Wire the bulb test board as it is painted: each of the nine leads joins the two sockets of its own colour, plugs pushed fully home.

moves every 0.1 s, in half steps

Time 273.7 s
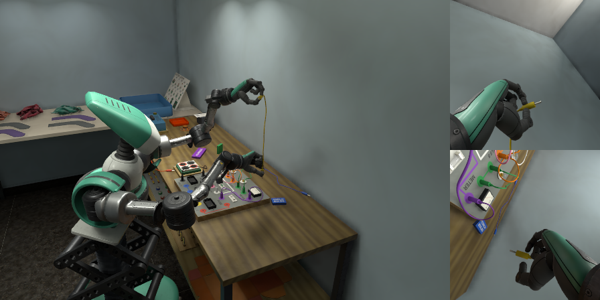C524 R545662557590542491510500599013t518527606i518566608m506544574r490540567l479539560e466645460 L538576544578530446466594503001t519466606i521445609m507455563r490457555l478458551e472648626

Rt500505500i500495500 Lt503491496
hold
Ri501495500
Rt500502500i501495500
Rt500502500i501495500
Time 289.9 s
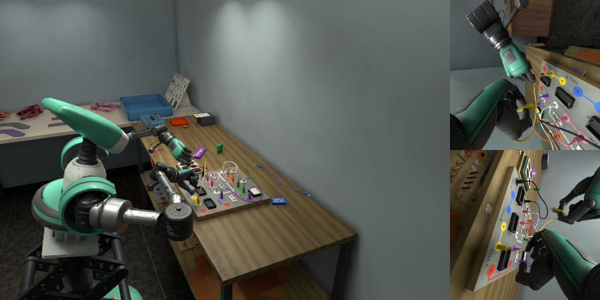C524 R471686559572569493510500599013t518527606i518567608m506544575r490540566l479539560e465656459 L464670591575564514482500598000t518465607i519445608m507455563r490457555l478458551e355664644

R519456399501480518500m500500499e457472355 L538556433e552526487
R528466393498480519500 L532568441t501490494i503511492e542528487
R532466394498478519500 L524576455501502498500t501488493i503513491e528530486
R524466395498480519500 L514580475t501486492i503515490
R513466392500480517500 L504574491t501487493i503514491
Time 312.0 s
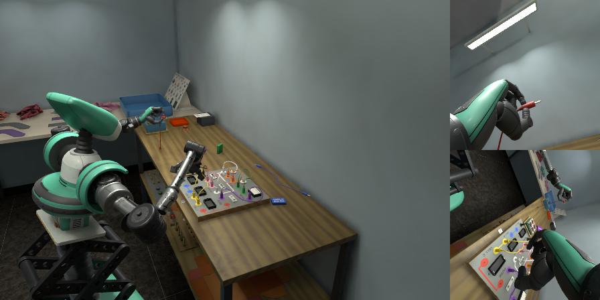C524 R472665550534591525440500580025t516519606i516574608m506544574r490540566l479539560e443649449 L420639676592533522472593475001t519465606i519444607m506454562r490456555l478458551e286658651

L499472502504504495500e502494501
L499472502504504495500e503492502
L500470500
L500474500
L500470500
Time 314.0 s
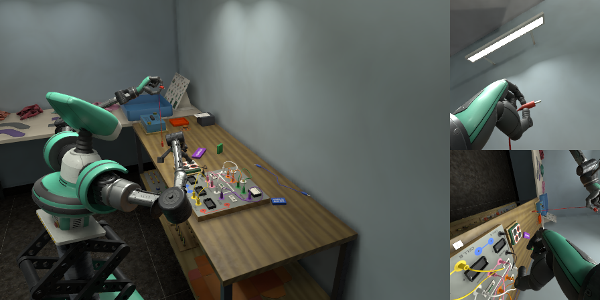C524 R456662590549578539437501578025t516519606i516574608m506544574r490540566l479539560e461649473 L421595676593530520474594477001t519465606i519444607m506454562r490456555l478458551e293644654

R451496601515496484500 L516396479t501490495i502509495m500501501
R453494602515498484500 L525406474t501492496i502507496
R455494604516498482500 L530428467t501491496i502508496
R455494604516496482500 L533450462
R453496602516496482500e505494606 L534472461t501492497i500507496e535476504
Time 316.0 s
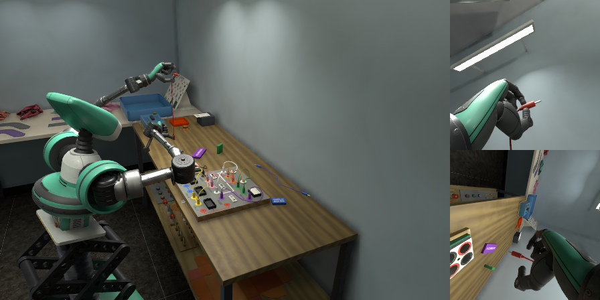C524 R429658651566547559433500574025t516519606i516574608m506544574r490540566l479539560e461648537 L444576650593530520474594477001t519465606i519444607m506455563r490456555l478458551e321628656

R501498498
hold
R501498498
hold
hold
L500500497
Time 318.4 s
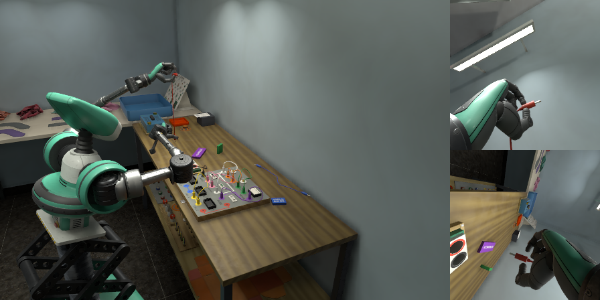C524 R434663662567543560433500574015t517525607i517567608m506544574r490540566l479539560e458650542 L444576650593530520474594477001t519465606i519444607m506455563r490456555l478458551e321628656

R515500516501500498500t500499500
Rt500502499i501496499m500500499r500500498l500501499
Rt500500499i500499500m501500500r499500500l501500500
Rt500504499i500497499m500500499r500500499l500500499
Rt500502500i500498500m500500501r500500501l500500501
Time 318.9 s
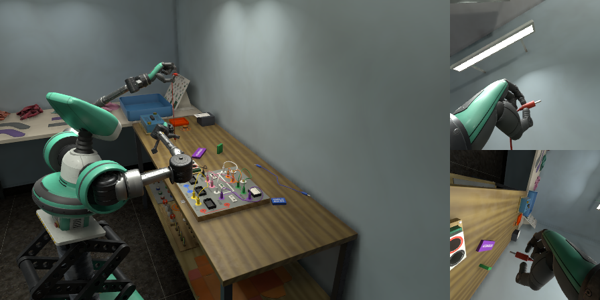C524 R435663663568542560433500574011t517528606i518564607m506544573r490540565l479539559e458650542 L444576650593530520474594477001t519465606i519444607m506455563r490456555l478458551e321628656

Rt501504501i501495501
Rt501503501
Rt500504500i500495500
Rt500503500i500494500
Rt500503500i501494500
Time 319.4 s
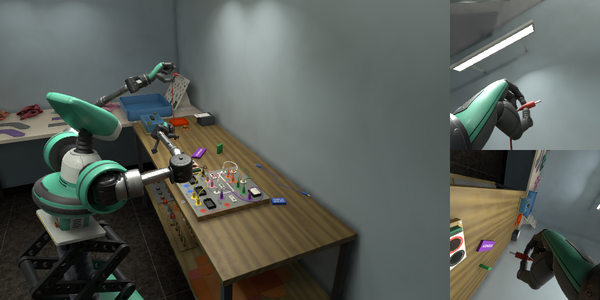C524 R435663663567542560433500574003t517532607i518557609m506544574r490540566l478539560e458650542 L444576650593530520474594477001t519465606i519444607m506455563r490456555l478458551e321628656

Rt500503500i501494500
Rt500505497i501494496m500500499r500500499l501500498
Rt501513493i502488491m500500497r500500497l501500497
Rt503518489i504484487
Rm500500497r500500497l501500497
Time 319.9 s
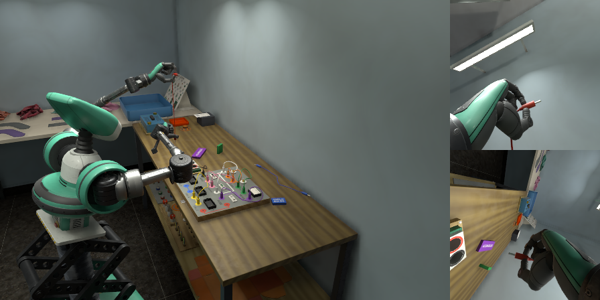C524 R435663663568542560433500574000t517534606i519555608m506544572r490540564l479539557e458650542 L444576650593530520474594477001t519465606i519444607m506455563r490456555l478458551e321628656

Rt503519489i503482488m500500497r500500497
Rm500500497r500500497l500500498
Rm500500497r500500497l500500498
hold
R502500497m500500497r500501497l500501498 L500502497
R510500487 L503514492500500503500
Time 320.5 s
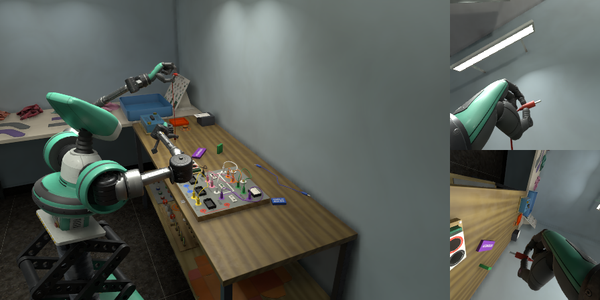C524 R435663663568542560433500574000t518535606i519555608m506544567r490540559l479540554e458650542 L444576650593530520474594477001t519465606i519444607m506455563r490456555l478458551e321628656

R519500474m500500497l500501498 L508528486498502506500e496498499
R532502457499500502500r500501498 L520546473496502515500
R542504441499498502500 L530556457494504521500
R554506428498498503500m500501498r499501499l500501499 L540564440497506528500
R560506420496496505500 L547568435498506533500
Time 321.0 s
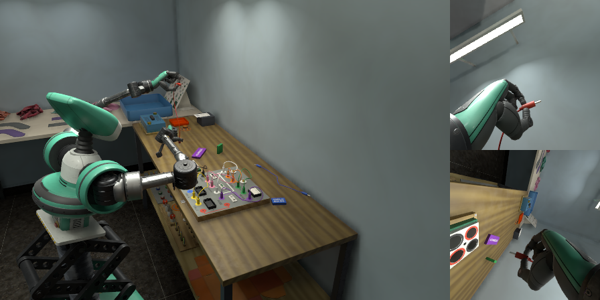C524 R444664651566543561432500574000t518535606i519555608m506544563r490541556l478541551e464652529 L449589642588543517461589475001t519465606i519444607m506455563r490456555l478458551e324626655

R563506417496496505500e526492402 L547566430501508536500e542468484
R563506417495496504500r500502499 L549562429505510536500t500491495i502508495e546464479
R563506417494498505500 L547556430510512537500t500489494i502510494e551464476
R563506417494498505500 L546554432512512537500t500487493i502511493e556466472
R564506415495496506500 L545552434515512534500t501486492i502513492e556470469
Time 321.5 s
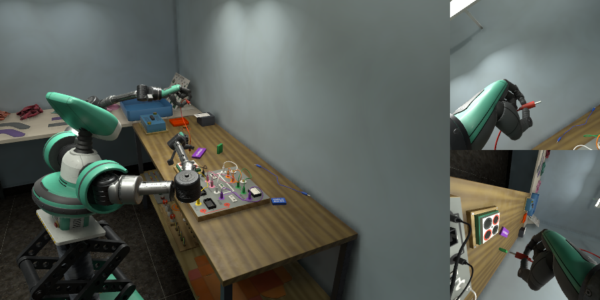C524 R460666630563549561430500572000t518535606i519555609m506545562r490543555l478542551e468650503 L461606624571569513433573485000t518465606i519444607m506455563r490456555l478458551e336618650

R565506417496496505500 L545548434519512532500t502488493i502511493
R564506418495496504500 L544544435520514530500t501492496i499508496m500499499
R564506418494496505500 L541542438522516527500t502493496i500507496
R563506417494496505500 L540540440525516526500
R563508417494498505500 L541540443526516525500e556484455
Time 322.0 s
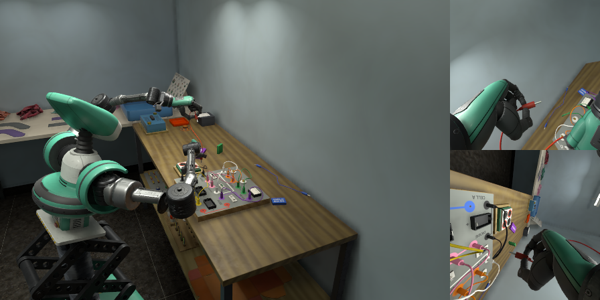C524 R476668608558554561428500569000t518535606i519555609m506545562r490543555l478542551e464650481 L472619608553582520416553506001t519465606i519444607m506454562r490456555l478458551e352613640

R563506417495498504500 L539536442527518520500t501491496i502508496
R563506417495496504500 L538534443528518519500t500492496i501507496
R563506417495496504500 L536536445530518517500t501490495i501509495m500501501
R563508417494496505500 L537536448531520516500t501491496i501508496
R563508417494496505500 L536536449530520513500t501490495i502509495
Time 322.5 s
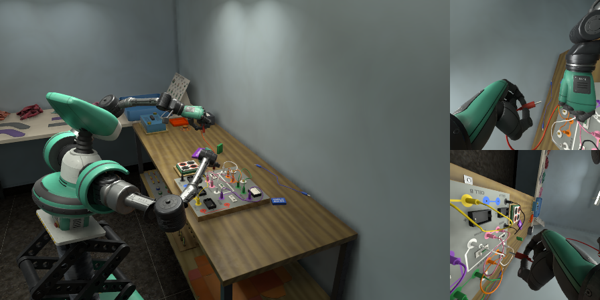C524 R492670587554559560426500567000t518535606i519555609m506545562r490543555l478542551e457652466 L481629594543583534411533532000t518465606i519444607m506455563r490456555l478458551e366612628

R561508419495496504500 L529540454530520510500t502488493i503511493e537502458
R559518422495496504500 L518556469531522508500t502486492i503513492
R554532428495496504500 L506570485532522507500t502487493i503512493
R539560452495498504500 L493590502531522506500t501492496i502508496m500499499
R521584476495498504500 L485600514530522503500t501493497i502507497e493520530
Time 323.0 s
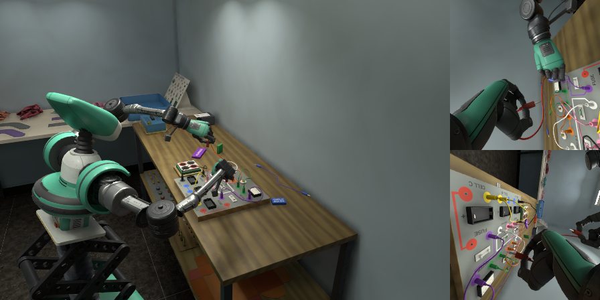C524 R506676569550562560423500564000t518535606i519555609m506545562r490543555l478542551e453652459 L485642588544576548416516553000t519465606i519444607m506455563r490456555l478458551e372615624

R508590493 L483600520528522503500e491518528
R501580498 L482588517523520502500i501507496e491516526
R497562500 L486568512519516502500
R498542499 L490546507514512501500
R498522499 L494524505
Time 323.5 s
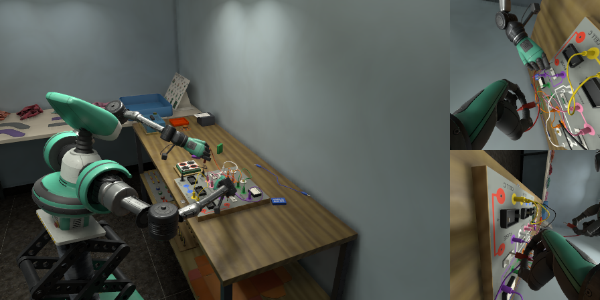C524 R507696567549564559423500564000t518535606i519555609m506545562r490543555l478542551e453654460 L482663592552565555427501568001t519465606i520444608m506454562r490456555l478458551e370619630

hold
R499500502
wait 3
L500500500
hold
hold
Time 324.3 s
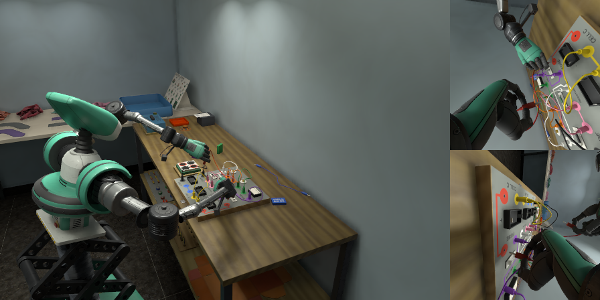C524 R507697567549564559423500564000t518535606i519555609m506545562r490543555l478542551e453655460 L482665592553565555428500569001t519465606i520444608m506454562r490456555l478458551e370620630

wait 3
R498508499t503518490i505481486
R497516500
R497516500
R499510502
R498508499
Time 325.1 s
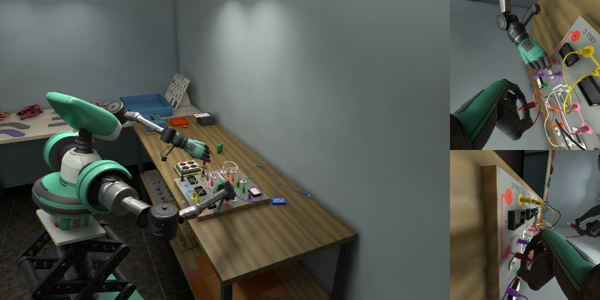C524 R507700567549564559423500564000t518535606i519555609m506545562r490543555l478542551e453655460 L482665592553565555428500569001t519465606i520444608m506454562r490456555l478458551e370620630

R498508499
R498506499
hold
hold
hold
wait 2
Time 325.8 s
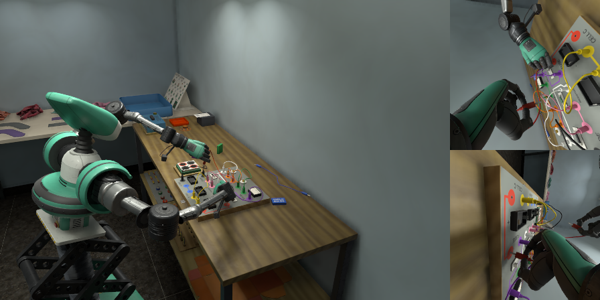C524 R507701567549564559423500564000t518535606i519555609m506545562r490543555l478542551e453655460 L482665592553565555428500569001t519465606i520444608m506454562r490456555l478458551e370620630

R498500496
R494502491
R494502488
R494504488
R497508490
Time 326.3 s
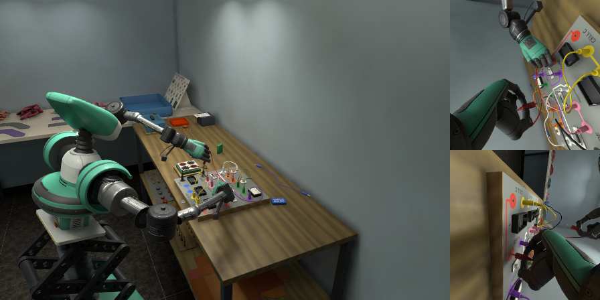C524 R505702566549564559423500564000t517535606i519555609m506545562r490543555l478542551e452655459 L482665593553565555428500569001t519465606i520444608m506454562r490456555l478458551e370620630

R498512493 Lt502493496m500501501
R501516496
R502518494
R503522492
R506524492t503520488i505480486
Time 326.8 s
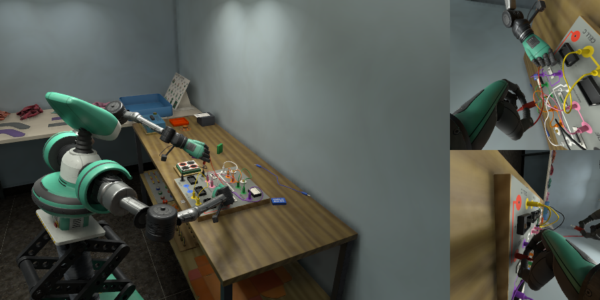C524 R505704565549564560423500564000t517535606i518555609m506545562r490543555l478542551e452655458 L481665592553565555428500569001t520465606i520444608m506455563r490456555l478458551e370620630

R505522494 L501500498
R506526492
R505526494
hold
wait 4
R504516495t504517491i504482487m500500501r500499501l500500501
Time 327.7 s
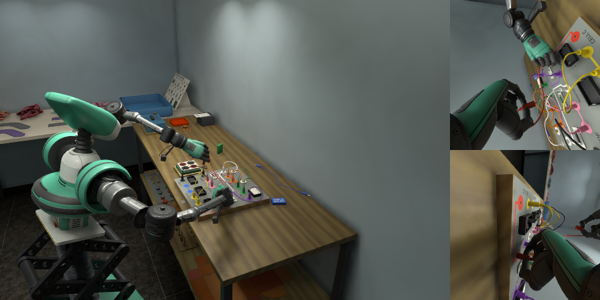C524 R505705565549563560423500564000t515535605i518556610m506545562r490543555l478542551e452655458 L481665592553565555428500569001t520465606i520444608m506455563r490456555l478458551e370620630

R502510497t503507498i502492493m500499505r500498504l501498502
R501506498t503496500i500505497m500499509r500498507l501498504
R501502498t502493501i499510498m500501508r500498508l501498507
R500498500t502491502i499511500m500500507r500500504
R497490500t500494501i499506501r500500502
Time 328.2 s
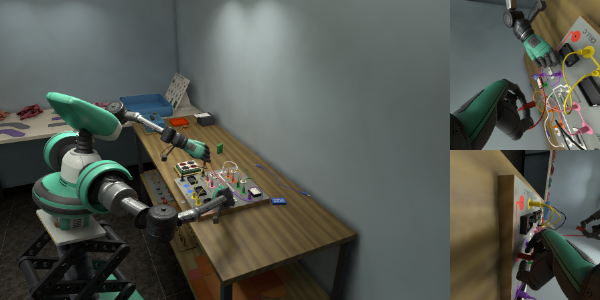C524 R506706564549564559423500564011t518529606i518565607m506544572r490540564l479539558e452655458 L482665592553565555428500569001t520465606i520444608m506455563r490456555l478458551e370620630

R490480493t500498500r500500503l500500502
R486468485r500500502
R484446481499500502500r500500501
R488424483498502503500 L500500497
R491404488492506507500 L499502484
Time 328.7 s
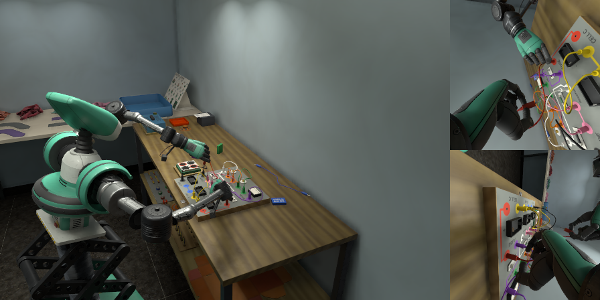C524 R503697562549565559423500564013t518527606i517567608m506543574r490541566l479539560e449652454 L482665592553565555428500569001t520465606i520444608m506455563r490456555l478458551e370620630

R495398486486508512500 L500506467t501493498i500508495
R497414460485510514500 L502512444
R499438429485512516500e480492477 L505516424501500498500
R498456406486512515500e467496468 L504520405e546524459
R497466398486510515500 L504522395e554552458
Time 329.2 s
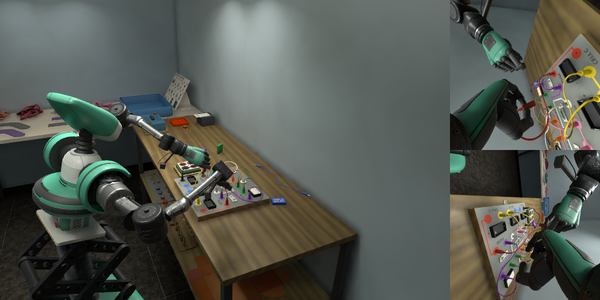C524 R502676548545577545430500571013t518527606i517567608m506543574r490541566l479539560e444650450 L482669577553564556428500569001t520466606i519444607m506455563r490456555l478458551e377622623

R497468398486510515500 L504526395e554570458
R494474398485510516500 L503540402t501491496e552582454
R496472399485512516500 L502562424t501489495i502510494e543594462
R497472400485512516500 L501584448t501492496i502508495e530596473
R497476408488510516500 L500594473e518596486
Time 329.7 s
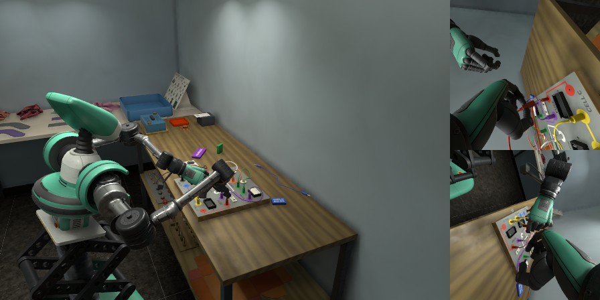C524 R501669521538587531437500578013t518527606i517567608m506543574r490541566l479539560e436649443 L483682555553564555428500569000t520465606i519444607m506455563r490456555l478458551e389643613

R496476419490506513500 L500586490t500493497i501507496e506590495
R497484438494504508500 L498570499i501507495e500580500
R498486456 L499548502e496560499
R500494477 L499526502e497534498
R499498492 Le498512499
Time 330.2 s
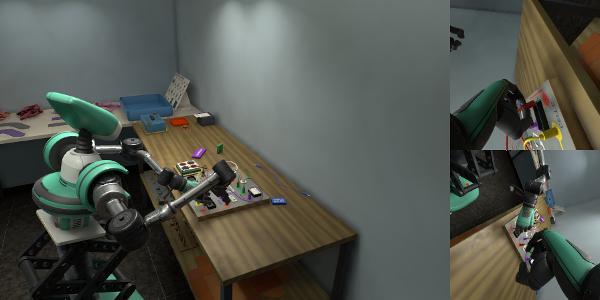C524 R500664506534590526440500580013t518527606i517567608m506543574r490541566l479539560e432648441 L483697553553564555428500569001t520465606i519444607m506455563r490456555l478458551e389661612

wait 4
R500498500
hold
hold
hold
L497502500
L493506500
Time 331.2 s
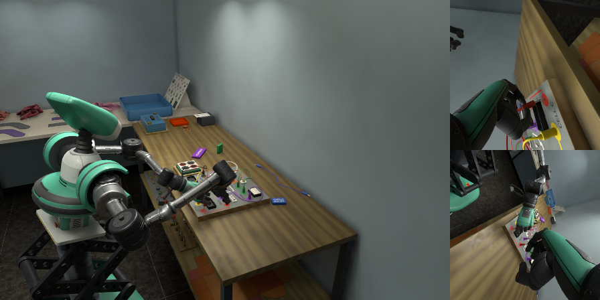C524 R500665506534591526440500580013t518527606i517567608m506543574r490541566l479539560e432648441 L483697553553564555428500569001t520465606i519444607m506455563r490456555l478458551e389661612

L494508501
L496508502
L499508502
L498510499e500518497
Le500518497
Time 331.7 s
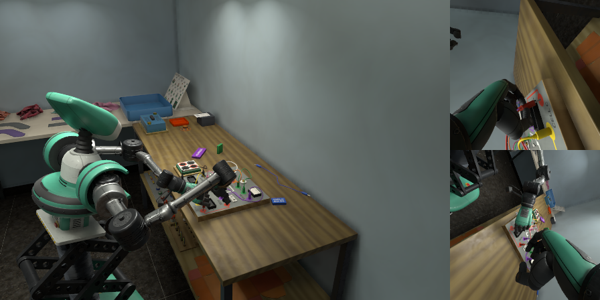C524 R500665506534591526440500580013t518527606i517567608m506543574r490541566l479539560e432648441 L482700554553564555428500569001t520465606i519444607m506455563r490456555l478458551e389663613

hold
Lt500492496i502508495
Lt500493497i502508496
hold
Lt500492496i501509494
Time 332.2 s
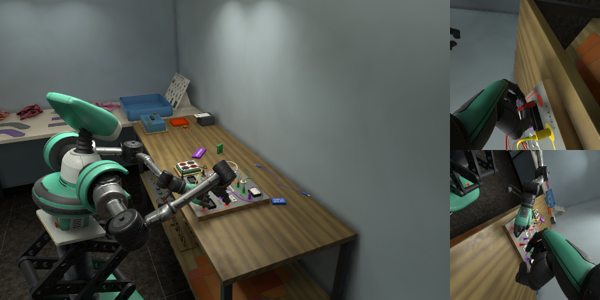C524 R500664506534591526440500580013t518527606i517567608m506543574r490541566l479539560e432648441 L482700553553564555428500569001t520465606i520443608m506455563r490456555l478458551e389664613

Lt500490495i501511493
Lt500488494i501513492
Lt500491495i501511493
Lt501489494i501513491
Lt501487493i501515489
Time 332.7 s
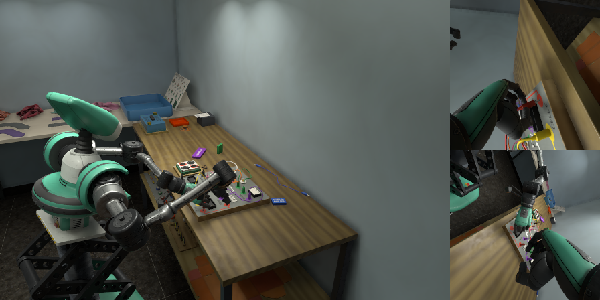C524 R500665506534591526440500580013t518527606i517567608m506543574r490541566l479539560e432648441 L482700553553564555428501569000t520464606i520443608m506455563r490456555l478458551e389664613

Lt501486492i502516489
Lt501490495i503511493m500499499
Lt500494498i501508496
L498498496
L495498494t500494497
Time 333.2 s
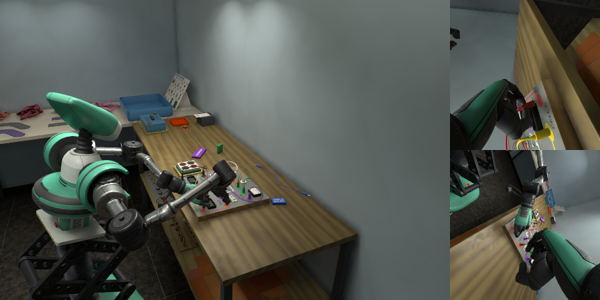C524 R500665506534591526440500580013t518527606i517567608m506543574r490541566l479539560e432648441 L482700553553564555428500569001t519465606i519444607m506454562r490456555l478458551e389664613

L493498492i502508495
L492500491
L493500490
L490502490t501492496i502509494m500501501
L492506494t501490495i502511493
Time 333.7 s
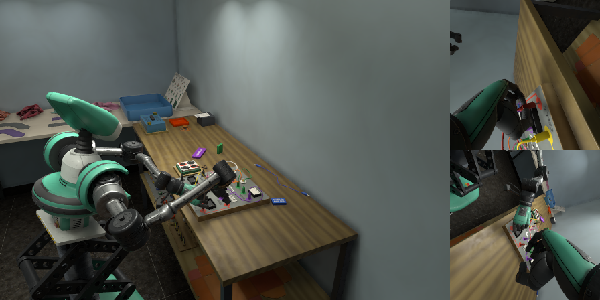C524 R500665506534591526440500580013t518527606i517567608m506543574r490541566l479539560e432648441 L480700551553564555428501569001t519465606i520443608m506455562r490456555l478458551e389664612

L497512498t501488494i502513491
L499516502t501486493i500515490
L498518506t502484491i500516489e497520500
L497520508t503485491i503513491e494528501
L497524508t503483490i503515490e492530501
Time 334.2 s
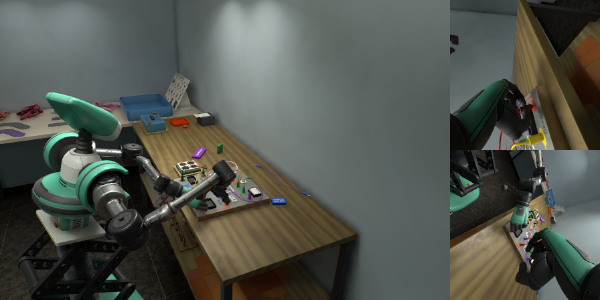C524 R500665506534590526440500580013t518527606i517567608m506543574r490541566l479539560e432649441 L479703550554564555428501569001t519466607i519443607m506455563r490456555l478458551e388668612

L497524510t503482489i504517489e493520502
L497520510e496514502
L498516509i504518488
hold
hold
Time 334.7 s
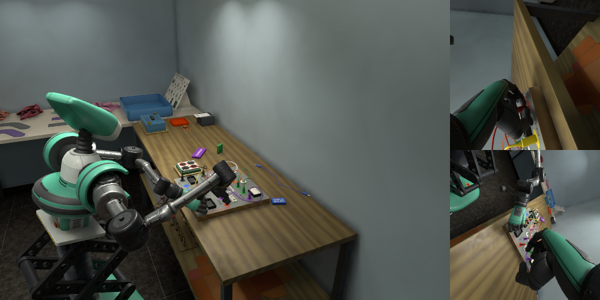C524 R500665506534591526440500580013t518527606i517567608m506543574r490541566l479539560e432648441 L479706550554564555428501569000t520464606i518442608m506455563r490456555l478458551e387671611

hold
hold
hold
Lt501484491i505519486
hold
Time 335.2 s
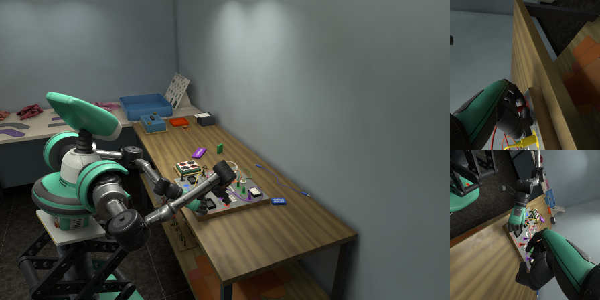C524 R500665506534590526440500580013t518527606i517567608m506543574r490541566l479539560e432648441 L479706550553564555428501569000t520464606i518442608m506455563r490456555l478458551e387671611

hold
L500502507t500492496i502510494
L499500504t500501500i500501500
L500500503i500499500
L502500501t500502500i500498500
Lt500503501i500498500
L500496500t500504500i499497500
L500488500t500505501i499497500
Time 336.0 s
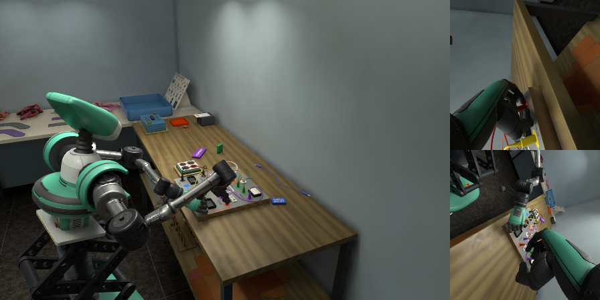C524 R500664506534591526440500580013t518527606i517567608m506543574r490541566l479539560e432648441 L479706551553564555428500569004t520467606i518439608m506455563r490456555l478458551e388671611

L502478501t500503500i500497500m500500502r500501501l500501501
L502472501t499501500m500501506r500503503
L500472503t498500500i500500499m500500506r500502506l501502505
L500472503m500500506r500501504l501501504
L500474503m500500505l501501506
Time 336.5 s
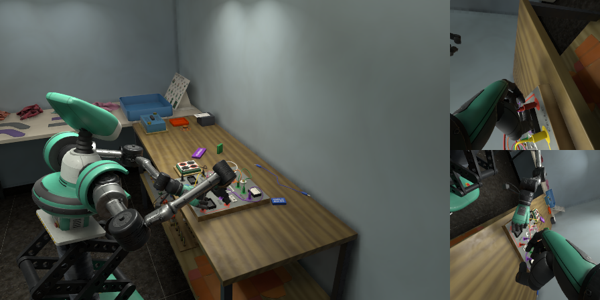C524 R500664506534591526440500580013t518527606i517567608m506543574r490541566l479539560e432648441 L479701551553564555428500569008t519469606i518437608m506456569r490459560l478460554e388668612

L500482500m500501504r500501505
L500492500m500500502l500501503
Lm500500502r500501503
Lm500500501r500500501l500500501
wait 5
Lt500495500i501505500
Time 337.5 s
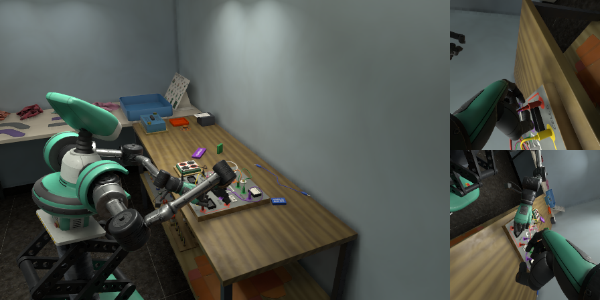C524 R500665506534591526440500580013t518527606i517567608m506543574r490541566l479539560e432648441 L479698551553564555428500569007t518469606i518437608m506457574r490460566l478461560e388668612

hold
Li501505500
Li500505500
Li500505500
Lt499499500i500505500
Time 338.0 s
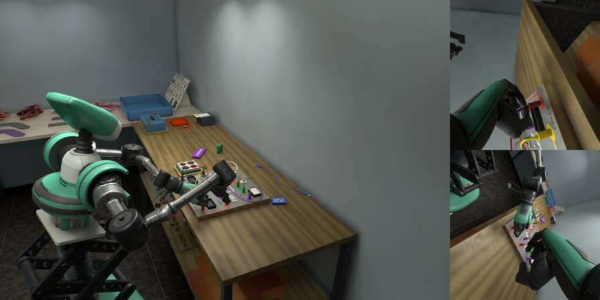C524 R500665506534591526440500580013t518527606i517567608m506543574r490541566l479539560e432648441 L479698551553564555428500569000t518464606i519444608m506457574r490460566l478461560e388668612

Lt500497500i501504500
Lt500497500i500500499
Lt500499500
Lt500494496i501508496m500500499r500500499l500500499
Lt501493496i502509496m500500497r500500498l501500497
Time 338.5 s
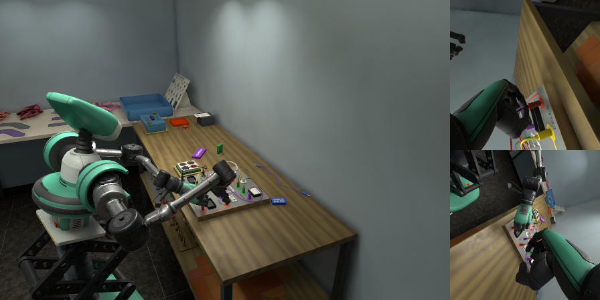C524 R500665506534591526440500580013t518527606i517567608m506543574r490541566l479539560e432648441 L479698551553564555428500569000t518462607i519446608m506457574r490460565l478461559e388668612

Lt501493496r500500497
Lt501492495i502509495m500500497r500500497l501500497
Lt501491495i501510494m500500497r500499498l500499498
L500506503502500501500t500493495i498508495r500499498
L499512504t501496497i498505497
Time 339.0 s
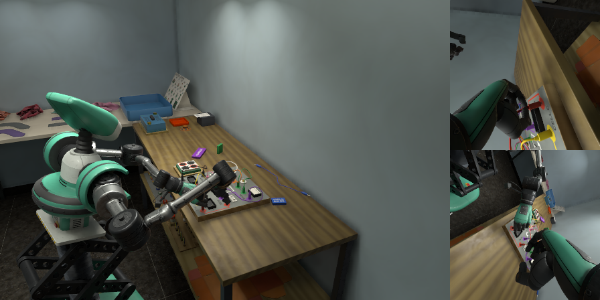C524 R500665506534591526440500580013t518527606i517567608m506543574r490541566l479539560e432648441 L479698551553564555428500569000t517463607i519447607m506457569r490459561l479460555e388668611

L499518504t501495497i501505498
L498524506i501506497
L500528507t501494498i501507497
L498530509t502493497i502508496
L498530509i502509496
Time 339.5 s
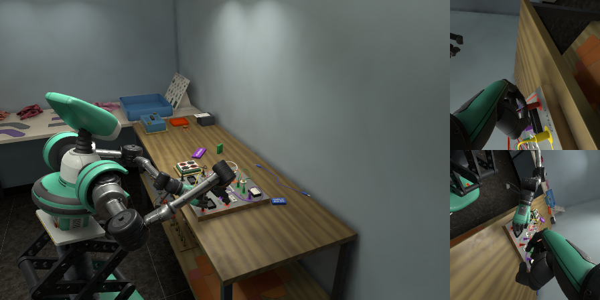C524 R500664506534590526440500580013t518527606i517567608m506543574r490541566l479539560e432648441 L479699551554563555428501569000t517462605i519445608m506457569r490459561l479460555e388669611

L498532509
Lt501492496i501511495
hold
L498532509t502491496i501512495m500499499r500499499l500500499
hold
Lt503490495i503513494m500500499
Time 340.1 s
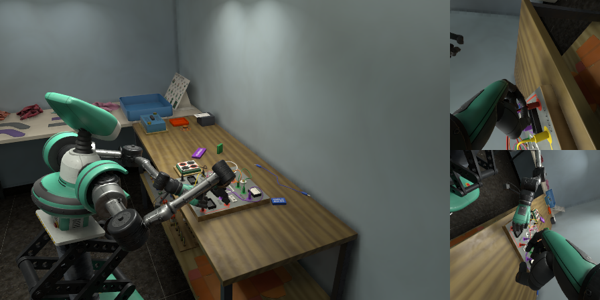C524 R499664506534590526440500580013t518527606i517567608m506543574r490541566l479539560e432648441 L479700550554564555428502569000t516462605i519445607m506456567r490458560l478460554e388669612

hold
Lt503489494i503514493m500500499r499500499
hold
Lt503488494i503515493m500500499l500499499
Lt503487493i503516492m500500499r500499499
L500526507t503489494i503514493
L501516506t502498499i501504497m500500502r500500502l501501502
L500510503t501507501i499493500m500500505r500502504l500501503
L500506503t501511502i498489501m500500504r500501503l500500503
L500500500t500512503i498488502r500500502l500500503
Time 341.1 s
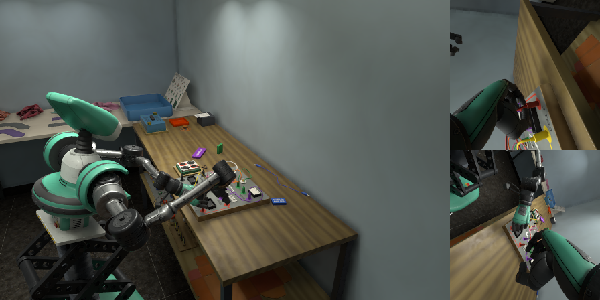C524 R500665506534591526440500580013t518527606i517567608m506543574r490541566l479539560e432649441 L479700551553564555428500569004t517467606i518440606m507456570r490459562l478460556e388669611

L500498497t500506501i498490502m500500502r500500502
L496486492i500497500m500500504r500500502
L486474485t500500499i500501500r500500502e505484496
L482452481r500500502l501501501e508474496
L483428482e510450497
